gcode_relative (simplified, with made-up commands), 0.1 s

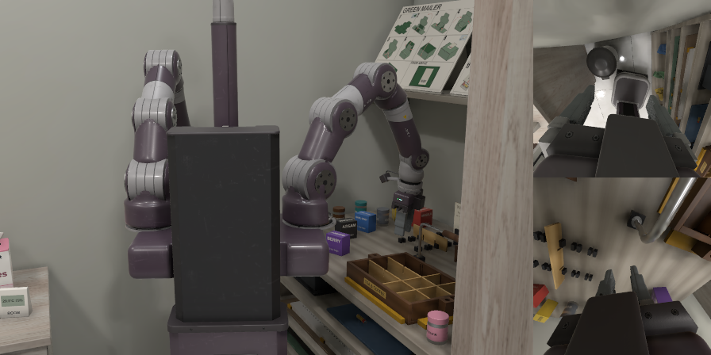R 317 -487 83, 14 6 -99, -76 65 -7, 30. L 431 162 133, 0 0 -100, 0 -100 0, 94. Base. Camera -1270 -67 605, 97 -2 -22, -2 -100 -1

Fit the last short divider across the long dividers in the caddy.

T1 G91 G1 X16.9 Y-20.6 Z-0.3 A1.1 B-0.4 C-5.0 S30.1
